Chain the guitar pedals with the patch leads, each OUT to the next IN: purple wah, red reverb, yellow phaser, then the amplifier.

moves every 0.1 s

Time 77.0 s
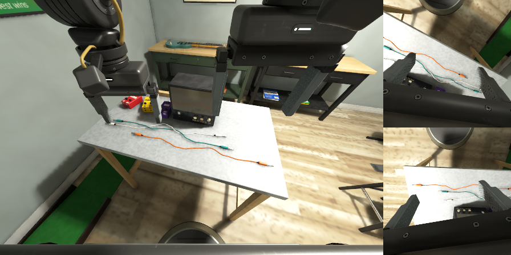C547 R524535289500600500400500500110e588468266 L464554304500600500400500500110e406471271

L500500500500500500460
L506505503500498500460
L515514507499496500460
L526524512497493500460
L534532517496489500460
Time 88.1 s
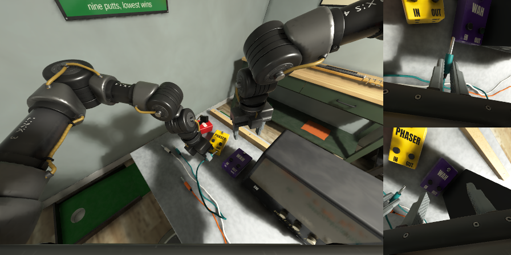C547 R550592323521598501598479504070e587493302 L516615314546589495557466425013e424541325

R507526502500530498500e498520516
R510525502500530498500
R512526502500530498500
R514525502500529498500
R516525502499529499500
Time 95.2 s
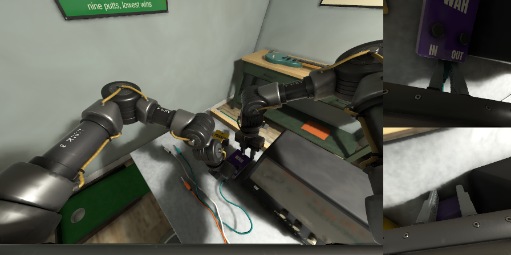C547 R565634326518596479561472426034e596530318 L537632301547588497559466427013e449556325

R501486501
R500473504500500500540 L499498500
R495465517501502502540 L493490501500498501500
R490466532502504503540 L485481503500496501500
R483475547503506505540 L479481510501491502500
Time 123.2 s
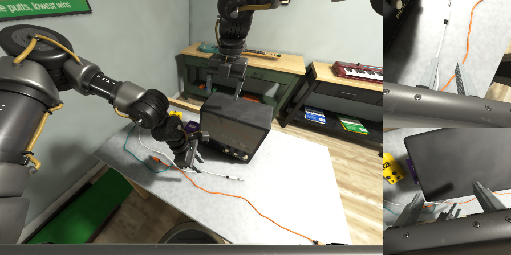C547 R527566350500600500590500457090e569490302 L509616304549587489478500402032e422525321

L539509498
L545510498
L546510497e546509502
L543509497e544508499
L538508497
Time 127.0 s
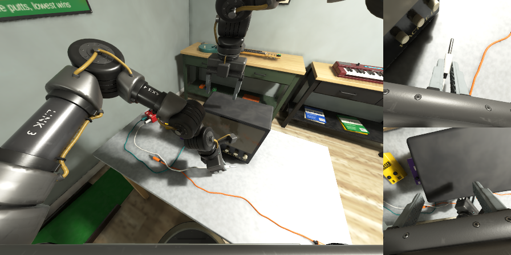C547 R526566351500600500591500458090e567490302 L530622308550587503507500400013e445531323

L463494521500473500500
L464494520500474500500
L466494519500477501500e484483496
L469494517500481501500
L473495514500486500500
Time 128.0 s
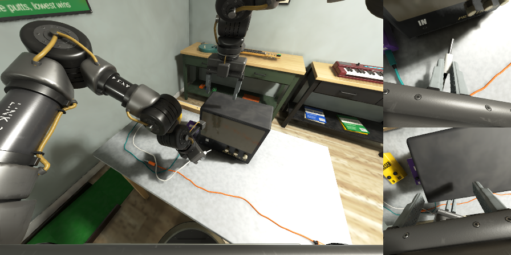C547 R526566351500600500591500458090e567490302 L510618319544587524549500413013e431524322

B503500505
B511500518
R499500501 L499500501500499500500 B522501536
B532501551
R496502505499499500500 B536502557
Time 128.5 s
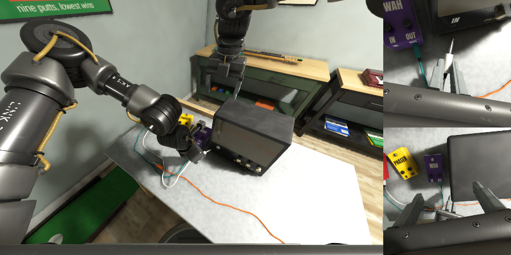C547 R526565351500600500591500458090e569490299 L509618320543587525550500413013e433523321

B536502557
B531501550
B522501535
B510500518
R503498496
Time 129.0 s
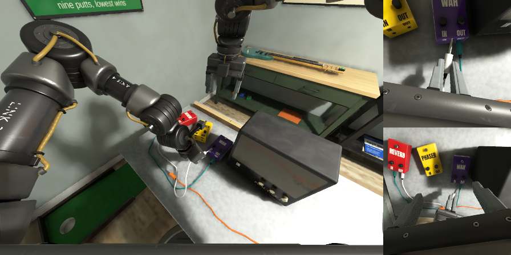C547 R526566351500600499591500459090e567490301 L510619319544587525550499413013e431523321

L502499497
R502499498
hold
R499501502500501500500
hold
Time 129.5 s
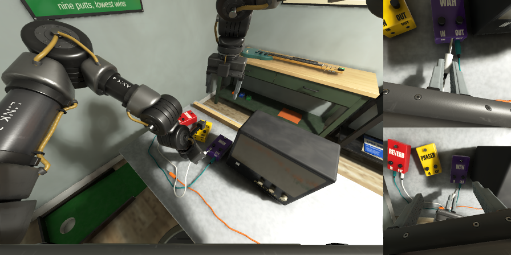C547 R526566351500600500591500458090e568490302 L510619319543587525550500413013e431524321

hold
hold
hold
L500500500
R499504502
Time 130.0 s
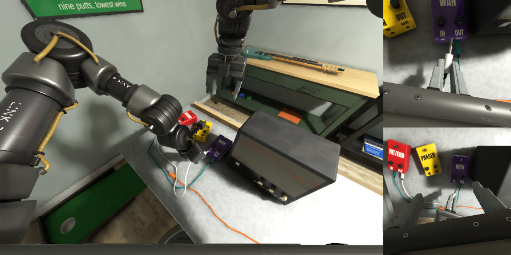C547 R526566351500600500591500458090e568490302 L510618319543587525550500413013e431524321

R498514506
R496526511
R494537517
R493544520
R493549521
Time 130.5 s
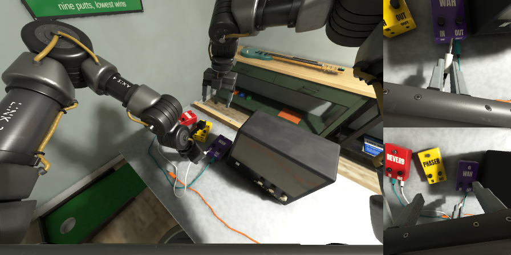C547 R523582359500600500591500458090e565499309 L510618319543587525550500413013e431523321

R492551522
R492549522
R493548521
R493543519
R494538517
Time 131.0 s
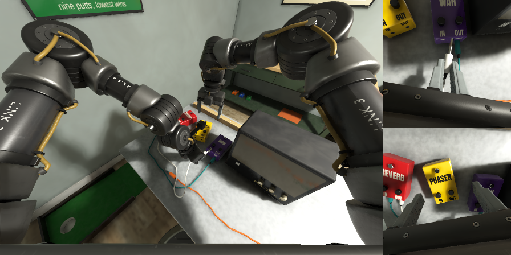C547 R520607369500600499591500458090e557518319 L510618319543587525550500413013e431523321

R495533515501499500500
R496529513
R497523510e489525506
R497517507e492523505
R498509504e497511502
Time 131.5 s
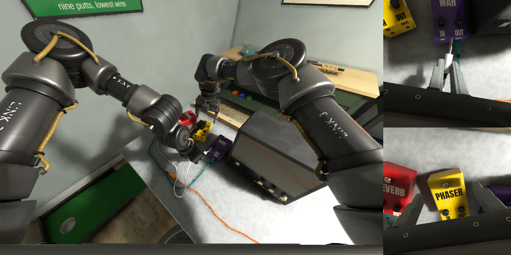C547 R518619375500600500591500458090e550531322 L510618319543587525550500413013e431523321

hold
hold
hold
R501512501500499500500 L493497509500494500500
R501524502500498500500 L487494517500488500500
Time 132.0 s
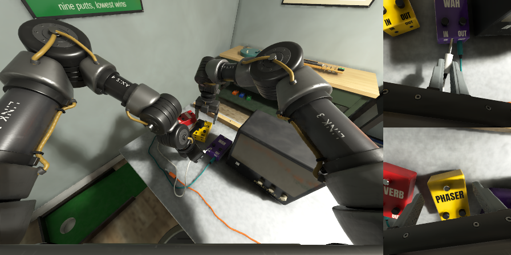C547 R518623375500600500591500459090e550533323 L508618322542587527555500416013e431523322

R500530502e496526504 L483494523500482500500
R500528501e496525503 L482497524500478500500
R500524499e498520502 L483503523500475500500
R500517499500500500460 L484511520500474500500
R500509500500500500460 L486518517501476501500
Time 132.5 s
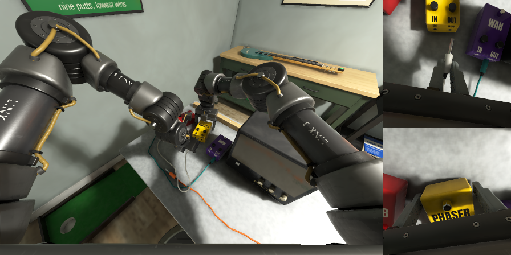C547 R518635376500600500592500460090e548544324 L499620333528587541584499445013e433520321

R500503500500500500460 L489520515501480501500
L494523513500487501500
L497523512500493500500
L500521510e505517504
R500500500500500500460 L502516507e503513503
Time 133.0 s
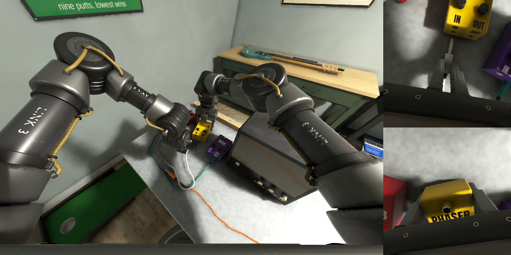C547 R518635375500600500592500460074e548544324 L497631339520587546592500460013e439528323

R500502500500500500460 L502509504
R500503500500500500490 L501503501
R500503500500500500490 L500500500500500500500
R500504500500500500490
L500500500
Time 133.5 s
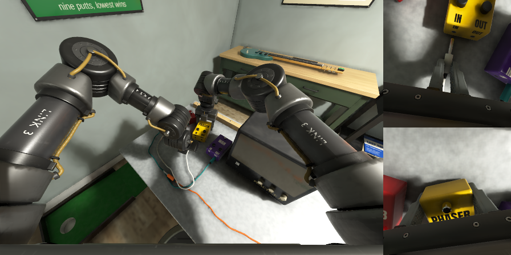C547 R518635376500600500592500460074e548545325 L498632340520587546592500460013e439531324

hold
hold
hold
hold
L501500504
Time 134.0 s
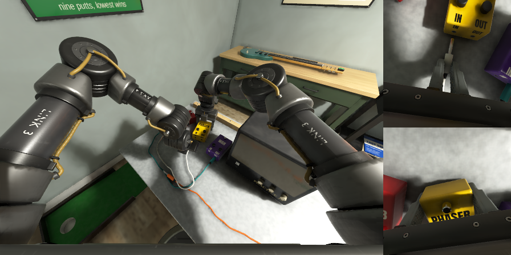C547 R518635376500600500592500460074e548544325 L498632340520587546592500460013e439531324

L502500507
L502500508
L503500508
L503500508
L503500508
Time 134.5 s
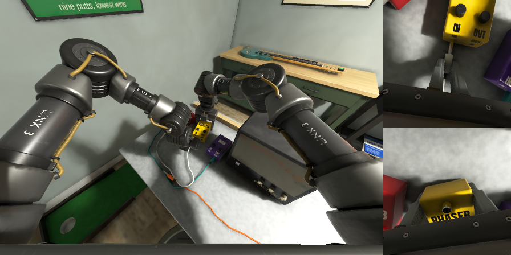C547 R518635376500600500592500460074e548544325 L499632344520587546592500460013e439531324

L502500505
L501500503
hold
hold
hold
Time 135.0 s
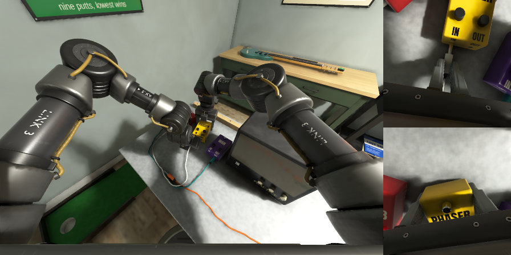C547 R518635376500600500592500460074e548544325 L499632345520587546592500460013e439532324

L501500504
L503500508
L504499510
L505499513
L506498515
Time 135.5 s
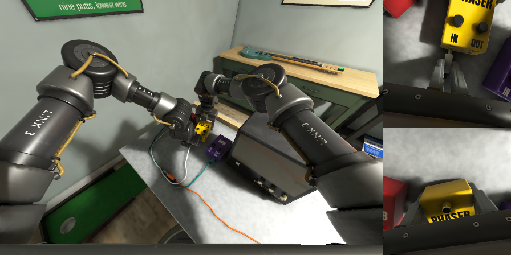C547 R519635377500600501591500459074e548545325 L501632348520587544592500460013e439532324

L507498515
L507498516
L507498516
L506498516
L505498514
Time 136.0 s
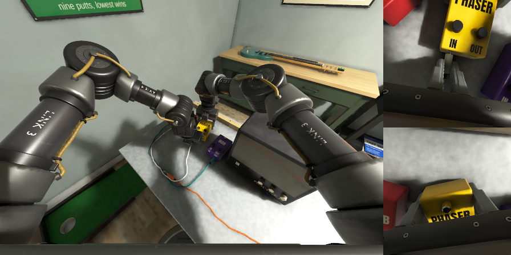C547 R519635378501600501591500458074e548545324 L502632351519588543591500459013e440533324

hold
hold
L500498502
L498499497
L497500494
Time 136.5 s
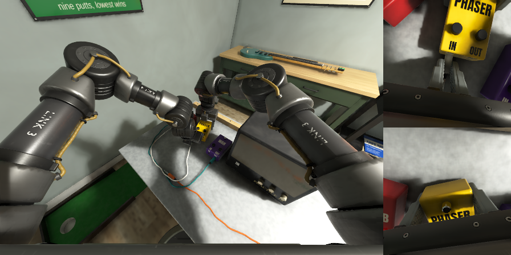C547 R518635377501600501591500459074e548544324 L502632351520587545592500460013e440533324

L497500493
L497500495
hold
hold
L500500500500500500500
hold
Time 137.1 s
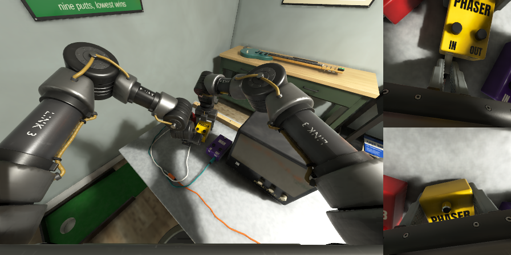C547 R518635376500600501592500460074e548544325 L502632350520586546592500460013e439533324

hold
hold
L500500500500500500512
hold
hold
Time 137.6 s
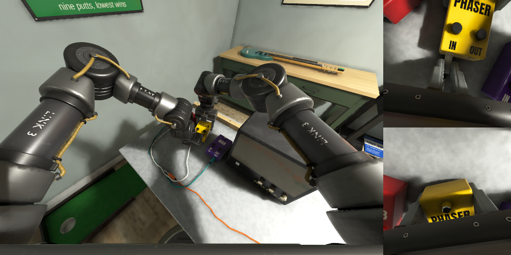C547 R518635376500600501592500460074e549544325 L502632350520586546592500460019e440533324

hold
L498497498499498500500
L493487490498493500500
L488482482498487499507
L482485475497481499500
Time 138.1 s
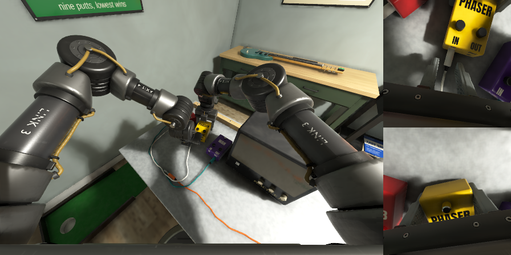C547 R518635376500600501592500460074e549544325 L499628346516587546595499469032e440529323

L477492471496476499500
L474497469496471499500e520486494
L473499468496469498500e522487493
L474497468496468499500e521489493
L476494468496467499500e521484491
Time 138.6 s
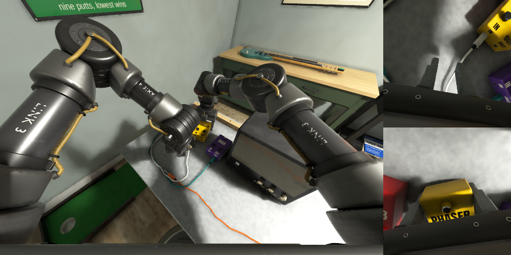C547 R518635376500600501592500460074e548544325 L486625330497590544598495518032e448522320

L478490468496467500500e523474486
L479486466495467500500e518472485
L482484465495469500500e509477488
L486488465495471500500e506486492
L493500466495474500500e511499496
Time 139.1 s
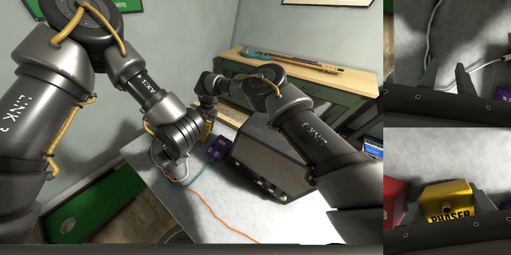C547 R518635376500600501592500460074e548545325 L476618313477593530574496567032e456511314

L499511470496479500500
L503518479497485500500
L504517487498490500500
L503510494498495500500
hold
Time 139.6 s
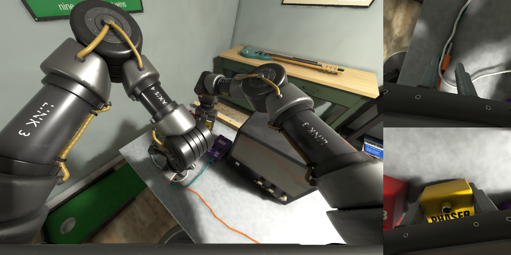C547 R518635376501600501592500460074e548544325 L477625303471594519555500583032e462517315

hold
hold
hold
R500503499
L500500502
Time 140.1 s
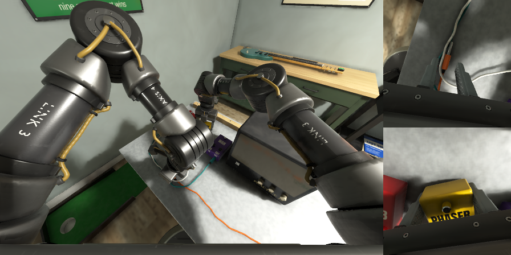C547 R518635376501600501592500460074e548544325 L477625303471594519555500583032e461517315

hold
hold
hold
L495504511498501496500
L491508522494502491500
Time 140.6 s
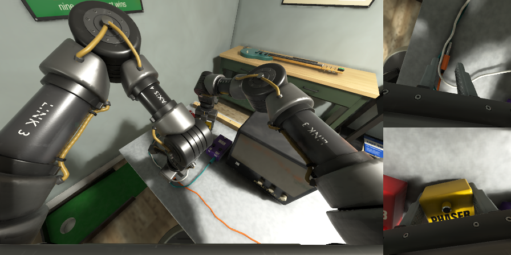C547 R518635376500600501592500460074e548544325 L477625304473595518556500583032e458518316

L487510529491503487500
L487510530489504484500
L488509528490503486500
L489509525493503489500e449512501
L493513517495502493500e470513501
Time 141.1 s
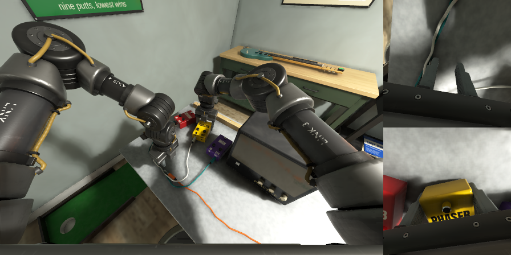C547 R518635376501600501592500460074e549544325 L471630318496600503560500580032e425524321

L496517509497501496500
L498516503499500498500
L498512499
L495506493
L491502487
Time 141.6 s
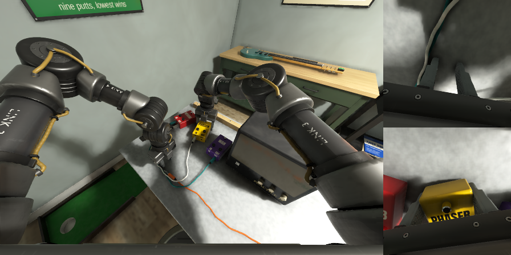C547 R518635376500600501592500460074e548544325 L468637320500600500561500580032e419531323

L488500483
L490500482
L499500483499500500500
L509500485
L516500487502500503500
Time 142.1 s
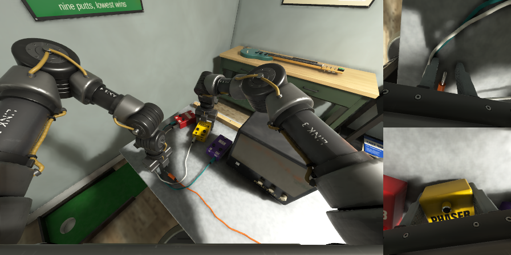C547 R518635376500600501592500460074e549544325 L467637311500600500561500580031e419531323

L518500487505500507500
L519499487508500511500
L518499488510500514500
L516499489511500515500e584493487
L514499490511500515500
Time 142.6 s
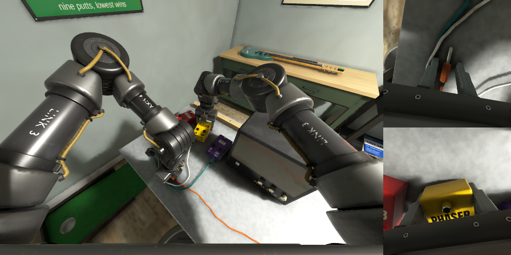C547 R518635376500600501592500460074e548544325 L475636304481597514561500580032e453528321

L508499494507500509500
hold
hold
L499501501500500500500
hold
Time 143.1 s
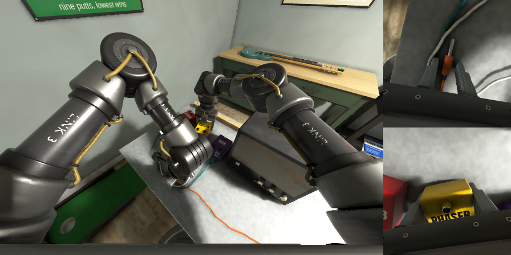C547 R518635376500600501592500460074e549544325 L478636303473594521561500580032e465528318

hold
hold
L499500500500500500468
hold
hold
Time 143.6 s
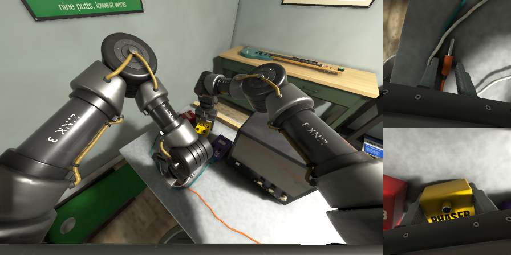C547 R518635376500600501592500460074e549544325 L477636303473594521561500579029e465528318

hold
hold
hold
hold
hold
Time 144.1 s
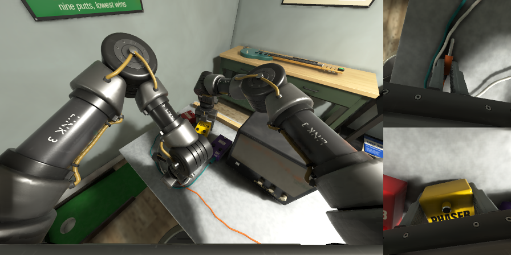C547 R518635376500600501592500460074e549544325 L477636303473594521561500579012e465528318

L500500502
L501498507
L501495514
L501493522
L500491525
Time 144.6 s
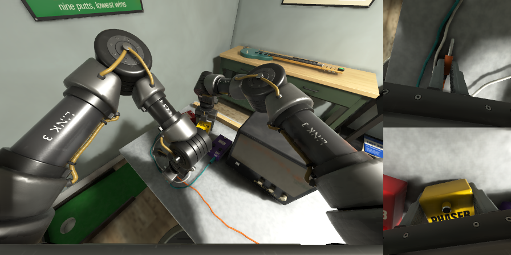C547 R518635376500600501592500460074e548544325 L478634308473594521561500579012e462526318

L501483523500501500500
L503475519500503500500
L502470514500509500500
L501468511500516500500
L505468510500524500500e487469489
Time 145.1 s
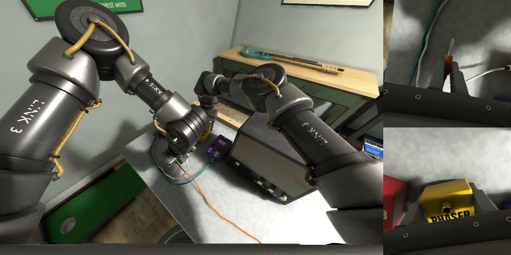C547 R518635376501600501592500460074e548544325 L478622317476594524570500571012e454515316

L512473511500529500500e491474489
L523487515500532500500
L531503518500533500500
L533513520500534500500
L532516521500535500500
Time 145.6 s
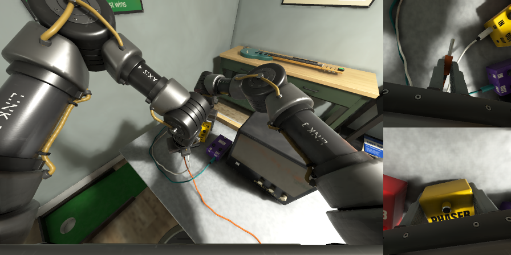C547 R518635376501600501592500460074e548544325 L490617325492594533597500523012e452512315

L530519521500535499500e496519509
L529521520500533499500
L525523519500528499500
L520523517500523499500
L513522513500517499500
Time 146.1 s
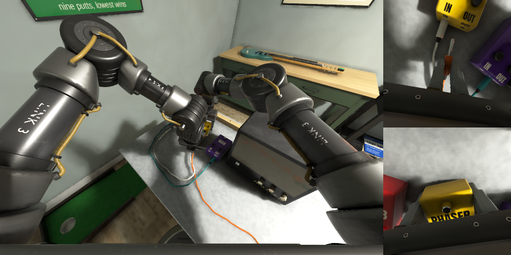C547 R518635376501600501592500460074e548544325 L504628334510594532595500470012e450523320

L506518509501511500500
L503511504
L501504502500502500500
hold
hold
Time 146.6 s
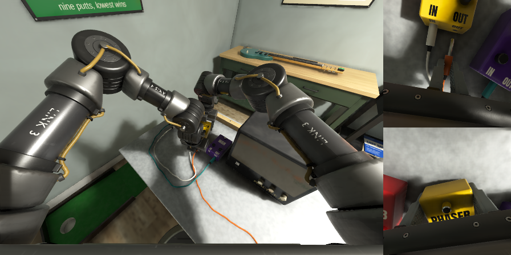C547 R518635376501600501592500460074e548544325 L506633337514594531592500460012e449528322

hold
L502500504
L503500508
L503500509
L503500508
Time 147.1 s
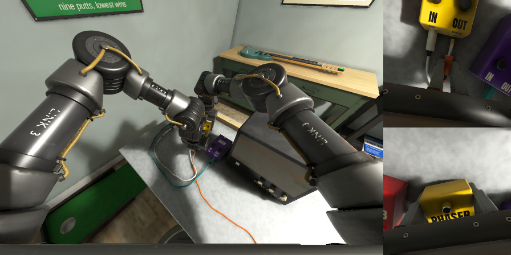C547 R518635376500600501592500460074e548544325 L506633339514594531592500460012e449528322

L504500508
L504500508
L504500510
L504500510
L504499511
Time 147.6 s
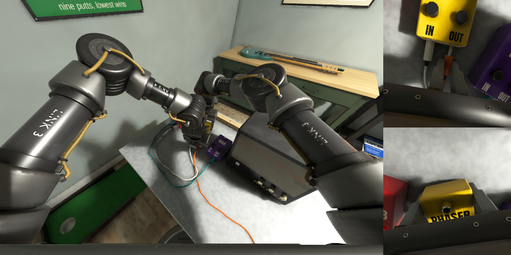C547 R518635376500600501591500460074e548545325 L508633343514594531591500460012e451529322

L505498513
L506498515
L506497516
L506497516
L505497516
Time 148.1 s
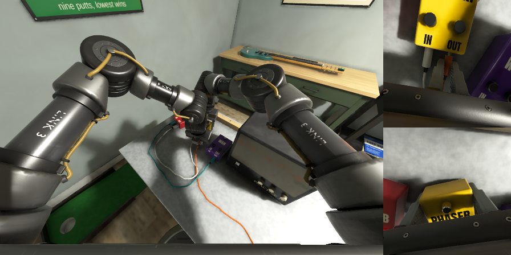C547 R519635377500600501591500460074e548545324 L510632347513595528591500459012e452530321

L504497514
L504497513
L503497511
L502497510
L500498505
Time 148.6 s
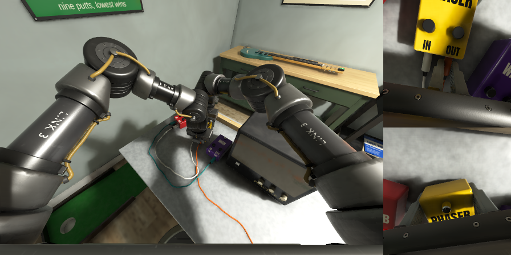C547 R519635377501600501592500460074e548545324 L511633349513595528591500459012e453530321

L497499499e499495499
L496499496e499495499
L496500494
L497500496
hold
